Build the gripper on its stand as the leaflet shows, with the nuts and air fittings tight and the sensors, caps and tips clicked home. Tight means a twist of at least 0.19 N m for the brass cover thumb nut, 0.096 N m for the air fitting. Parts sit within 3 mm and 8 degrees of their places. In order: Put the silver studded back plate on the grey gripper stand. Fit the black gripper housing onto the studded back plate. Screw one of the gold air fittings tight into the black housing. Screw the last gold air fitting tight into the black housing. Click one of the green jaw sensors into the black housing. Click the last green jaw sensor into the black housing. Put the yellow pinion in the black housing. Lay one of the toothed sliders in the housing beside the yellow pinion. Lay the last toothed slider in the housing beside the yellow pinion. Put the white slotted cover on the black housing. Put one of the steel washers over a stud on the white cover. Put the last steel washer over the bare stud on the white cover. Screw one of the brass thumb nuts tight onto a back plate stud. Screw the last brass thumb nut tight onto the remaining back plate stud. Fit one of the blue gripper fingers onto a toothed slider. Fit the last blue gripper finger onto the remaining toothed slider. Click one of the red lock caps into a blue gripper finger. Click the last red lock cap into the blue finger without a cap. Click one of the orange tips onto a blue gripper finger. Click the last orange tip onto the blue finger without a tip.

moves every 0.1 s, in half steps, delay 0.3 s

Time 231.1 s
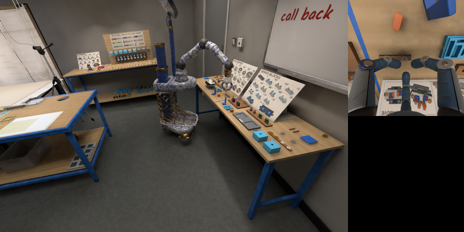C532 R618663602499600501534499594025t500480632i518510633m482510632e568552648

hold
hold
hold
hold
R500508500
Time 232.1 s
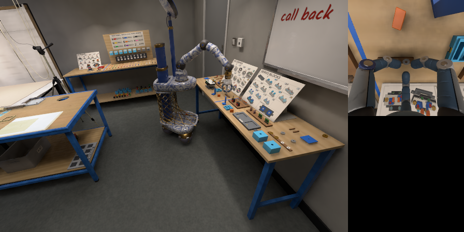C532 R618667602500600500534500594024t500480632i517510632m483510632e570555646

R500508500t500504500i496497500m504498500
Rt500504500i496497500m504498500
Ri496498500m504498500
Rt500499500i499500500m501500500
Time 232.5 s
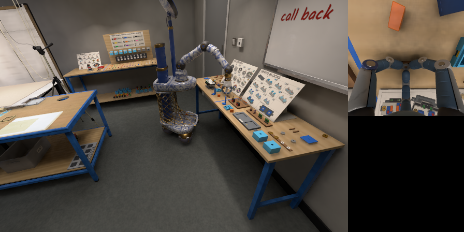C532 R618672602500600500534500594015t500485632i514508632m486508632e571558645

Rt500501498i497498497m503498497
Rt500502497i495497496m505497496
Rt500503498m504498497
Ri496498498
hold
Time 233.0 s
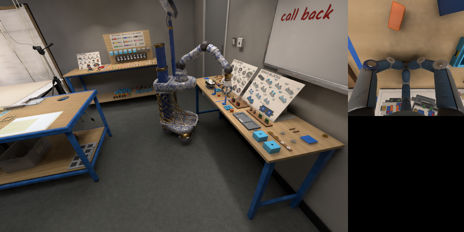C532 R618672602500600500534500594012t500486632i512507632m488507633e571558645

hold
R500484500
R497464502
R491444512e484466524
R485434528
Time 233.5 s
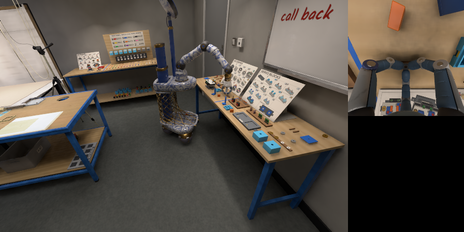C532 R618672602500600500534500594012t500486632i512507632m488507632e571558645

R470438554
R454448578501502502500
R447456593
R444462600499502503500
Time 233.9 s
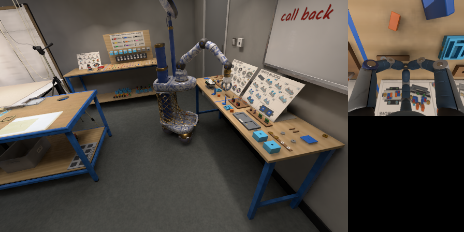C532 R617661605501600500534500594012t500486632i512507632m488507632e567550650

R442466601499502503500
R442466601501502502500
R445474595502502503500
R451486584502502503500
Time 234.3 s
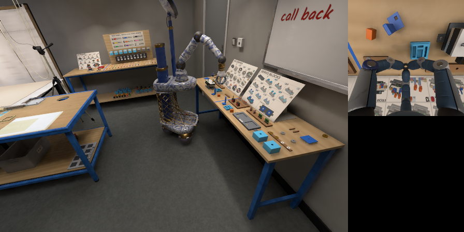C532 R606651624501600499536501593012t500486632i512507632m488507632e555536663

R467506558
R481520530
R493516511
R498504504
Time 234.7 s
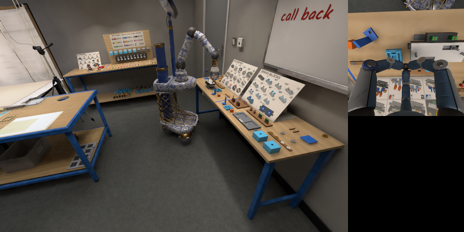C532 R595645645500600499537501593012t500486632i512507632m488507632e541527673

hold
R500500500
hold
hold
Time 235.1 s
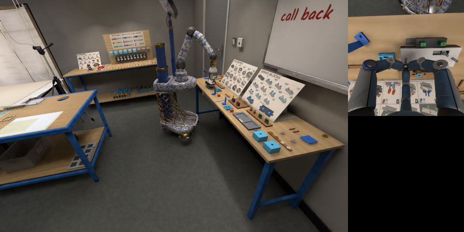C532 R593648649500600499537501593012t500486632i512507632m488507632e541526674

hold
R499508498
R498516497502502499500t500502499i495497497
R499516498
R500510500500500500500
R503506501
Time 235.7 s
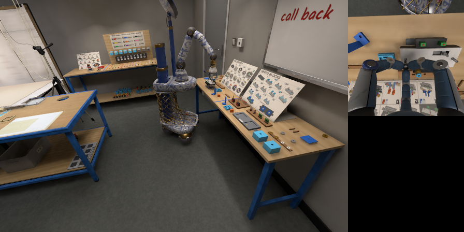C532 R593649649500600500537501593012t500486632i512507632m488507632e541527673

R503504501
R503504501
hold
R500504500
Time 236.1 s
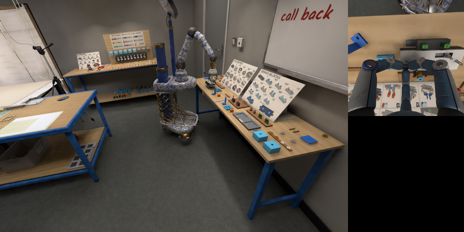C532 R593651649500600500538500593012t500486632i512507632m488506632e543528673

R500506500
hold
hold
hold
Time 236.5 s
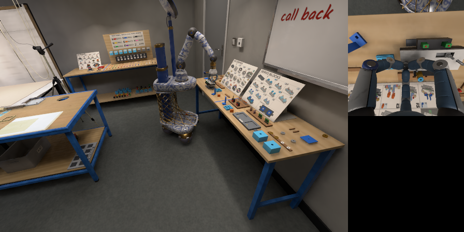C532 R593652649500600500538500593012t500485632i512507632m488506632e544528673

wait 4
R499508498
R497516499
R500516500
R500510500
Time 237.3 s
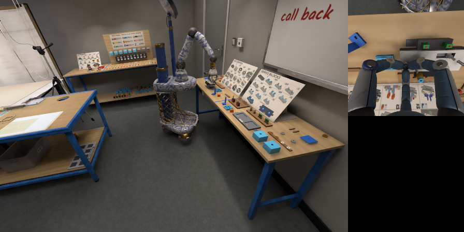C532 R593653649500600500538500593012t500485632i512507632m488506632e545528673

hold
hold
hold
hold
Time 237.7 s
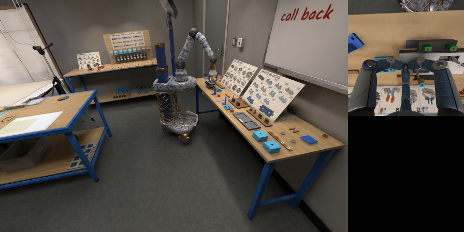C532 R593656649500600500538500593012t500485632i512507632m488506632e547529672

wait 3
Rt500501499i498498498m502499499
Rt500501500i499500500m501500500
Rt500499500i501501500m499501500
Rt500498500i502501500m498501500
Rt500497500i503501500m497501500
Rt500496500i504502500m496502500
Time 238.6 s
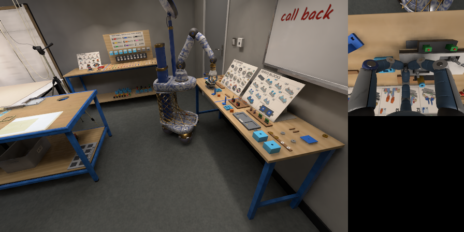C532 R593656649500600500538500593012t500485632i512507632m488506632e547529672

Ri503502500m497502500
hold
hold
hold
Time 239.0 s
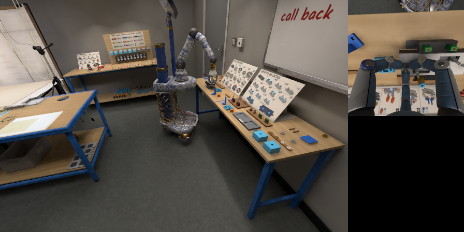C532 R593656649500600500538500593018t500482632i514508632m485508632e547529672

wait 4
R499488498
R501468497500502500500
R510456482500510500500i501501500
R524456455501520502500
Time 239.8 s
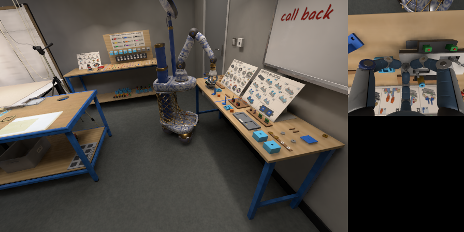C532 R593656649500600500538500593022t500481632i516509632m483509633e547529672

R540472424501534502500e529514487
R553498399500546500500
R561518385500552500500
R561524381499554498500
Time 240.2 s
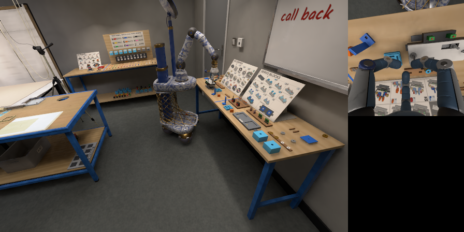C532 R596647642499600501548500588023t500481632i517510633m483509632e544528672

R561524381499554498500
R562526382499554498500
R557536390499552498500
R548552407499550498500
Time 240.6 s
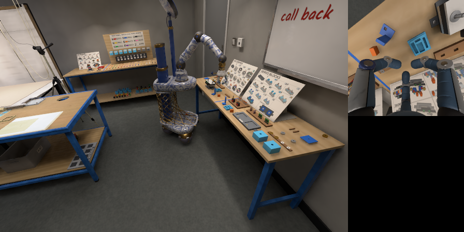C532 R609650617499600501578500562023t500481632i517510633m483509633e558538663

R535556431498542497500
R520548460498530497500
R510530482498518497500
hold
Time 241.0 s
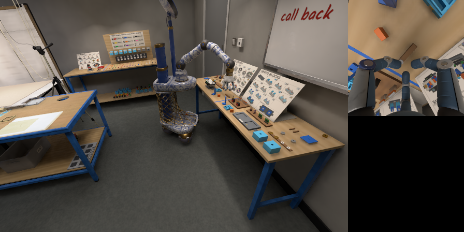C532 R619659595499600501596501529023t500481632i517510633m483509633e572556650

hold
hold
hold
hold
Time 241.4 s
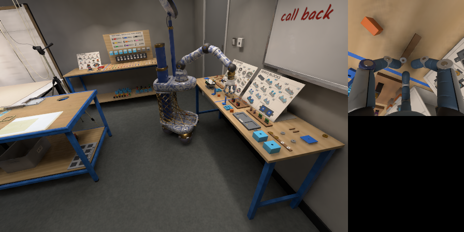C532 R621665591500600500598500518023t500481632i517510633m483509633e575563646

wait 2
R498510497
R494520494
R493528493
R494530494t500503500i498499500m502499500
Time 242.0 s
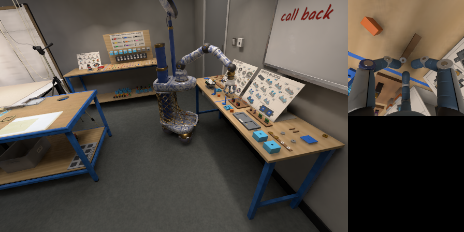C532 R621665591500600500598500518023t500481632i517510633m483509633e575563646

R498522497t500505500i496497500m504498500
R499514498m504498500
Rt500504500i496497500m504498500
R500504500t500504500i496498500m504498500
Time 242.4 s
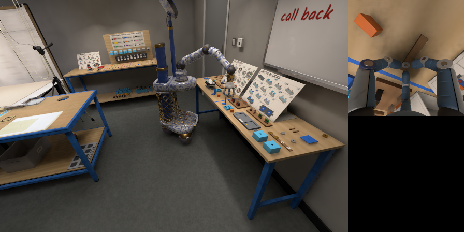C532 R620671589500600500598500518021t500482632i517510633m484509633e576565644

Ri496498500m504498500
Rt500500499i499500499m501499499
Rt500502498i496498497m504498497
Ri495498497
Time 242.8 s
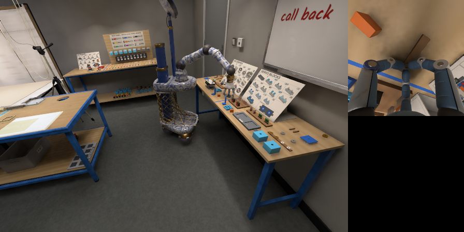C532 R620672589501600500598500518012t500487633i513507633m488507633e576566644

hold
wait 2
R498484501e502494511
R498464504
R494442513
